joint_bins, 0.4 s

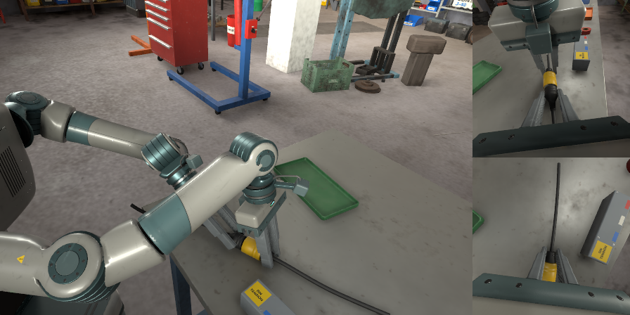R joints 91 7 -62 52 -122 106 63, 817 -108 21, 22 -11 -97, -44 -90 0, 25. L joints 69 10 -52 104 -146 92 43, 732 -67 25, 70 -33 -64, -42 -91 1, 33. Torso joints 467. Camera 754 -552 599, -4 81 -58, 100 8 4

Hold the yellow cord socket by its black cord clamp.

128 128 128 128 128 128 128 0 132 139 125 129 153 106 111 46 128
